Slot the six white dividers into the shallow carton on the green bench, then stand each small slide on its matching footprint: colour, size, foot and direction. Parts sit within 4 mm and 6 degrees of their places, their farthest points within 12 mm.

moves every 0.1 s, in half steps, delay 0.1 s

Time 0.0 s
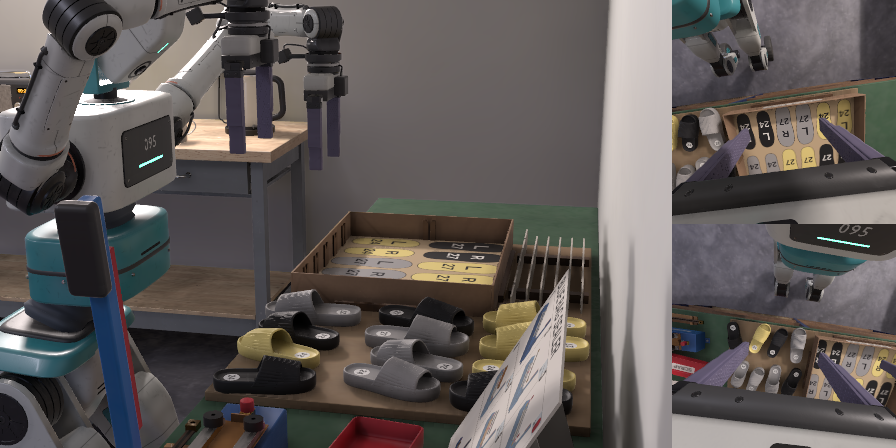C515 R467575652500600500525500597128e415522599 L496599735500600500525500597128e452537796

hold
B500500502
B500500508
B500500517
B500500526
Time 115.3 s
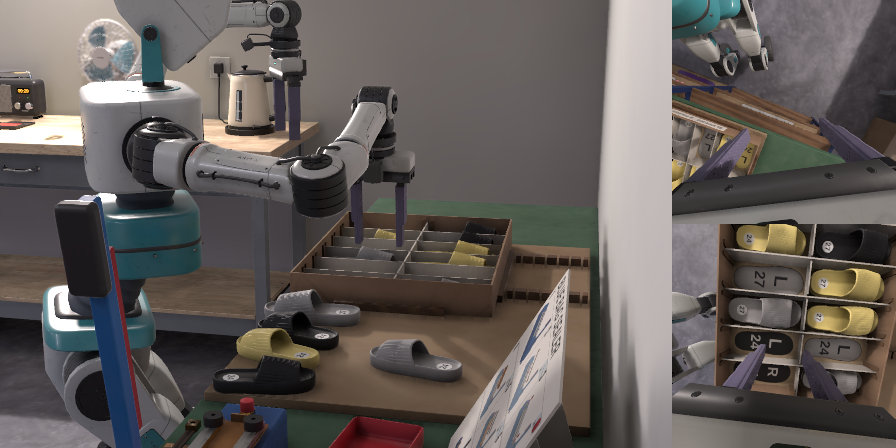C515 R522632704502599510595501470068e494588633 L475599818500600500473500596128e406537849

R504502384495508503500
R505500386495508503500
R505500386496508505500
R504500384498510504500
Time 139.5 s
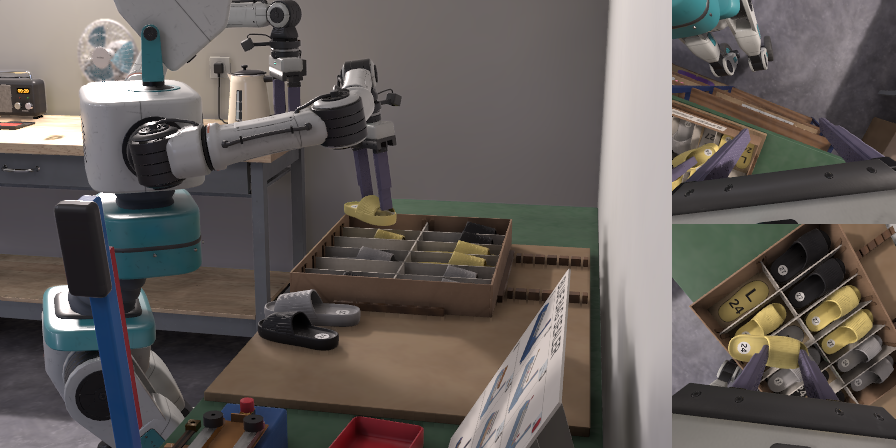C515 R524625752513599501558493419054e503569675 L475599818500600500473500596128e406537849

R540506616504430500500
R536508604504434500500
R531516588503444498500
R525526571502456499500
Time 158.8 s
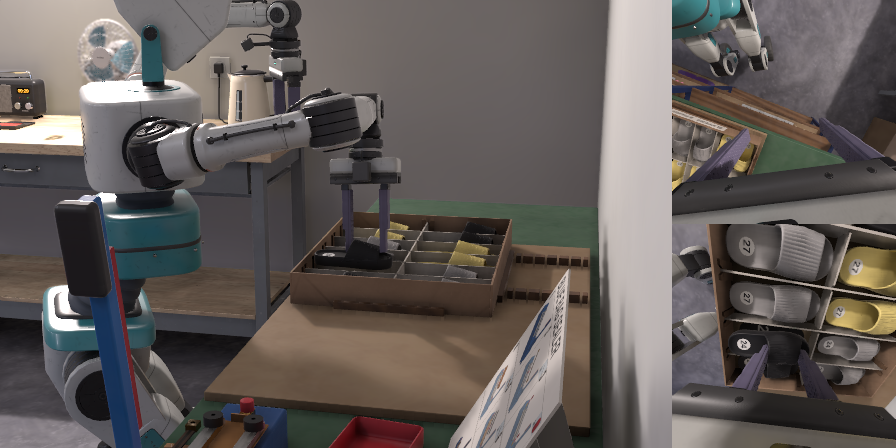C515 R515639708500597476597494476054e500566651 L475599818500600500473500596128e406537849

R500534500501500497514
R500520500
R500510500500500500500
hold
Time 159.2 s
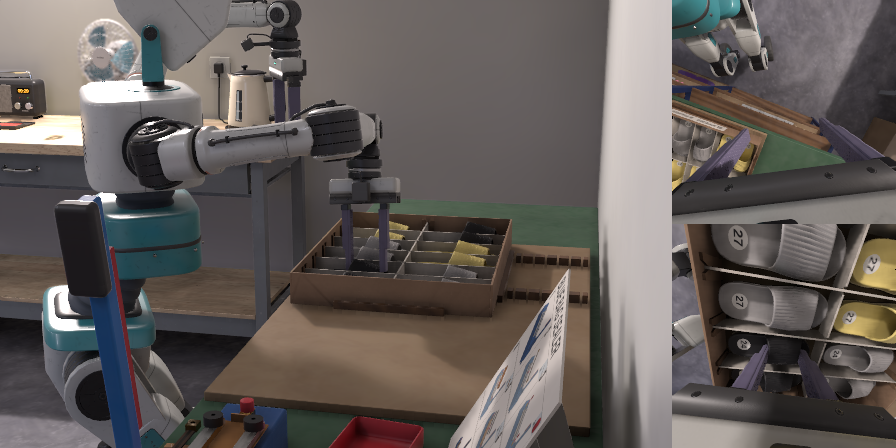C515 R515647708501597476597493476054e501570651 L475599818500600500473500596128e406537849

hold
hold
R501464509
R497426515
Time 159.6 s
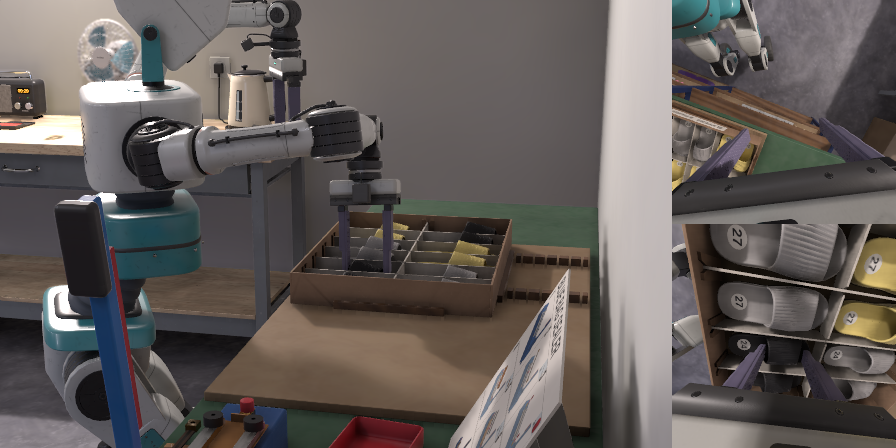C515 R515647708500597476597494476068e501570651 L475599818500600500473500596128e406537849

R484402505
R470396485500500500522e479442480
R454402469e467428468
R447418464e466440466
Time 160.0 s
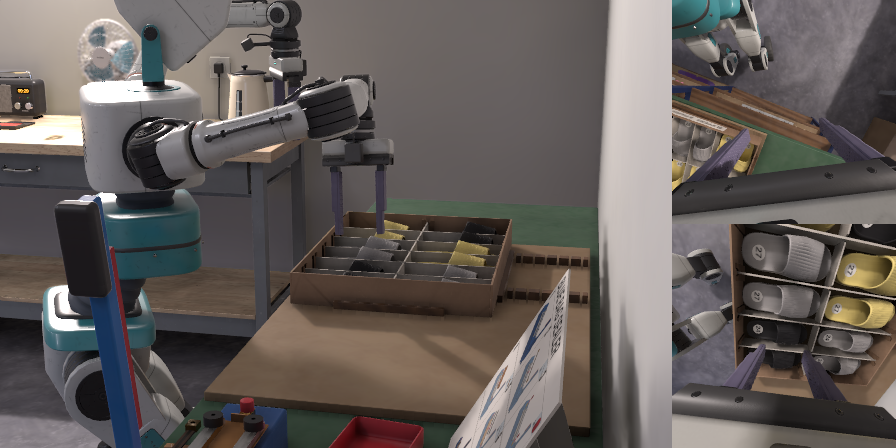C515 R511625708501597477597493476068e498561650 L475599818500600500473500596128e406537849

R464452477
hold
R500500500
hold
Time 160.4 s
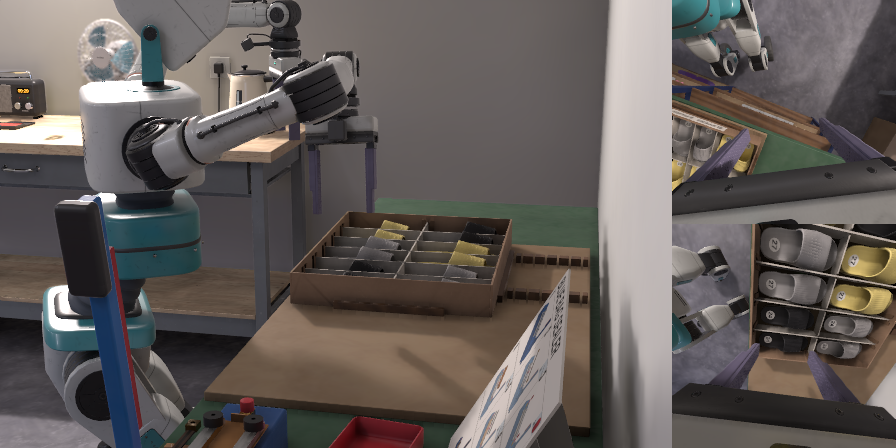C515 R505617704501597477597493476090e493553645 L475599818500600500473500596128e406537849

hold
hold
hold
hold
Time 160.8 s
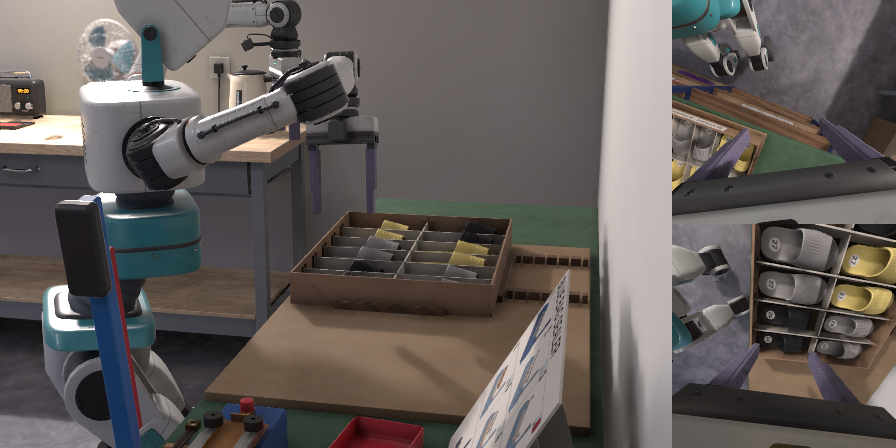C515 R505617704501597476597494476090e493553645 L475599818500600500473500596128e406537849

hold
hold
hold
hold
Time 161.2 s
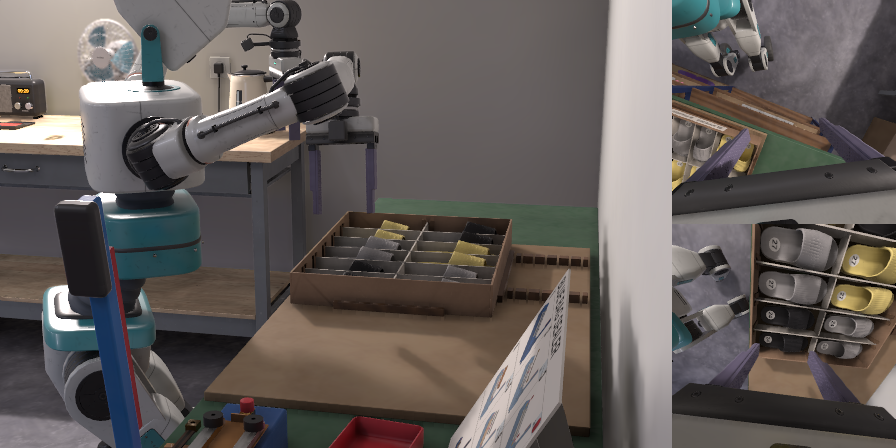C515 R505617704501597476597494476090e494553645 L475599818500600500473500596128e406537849

done
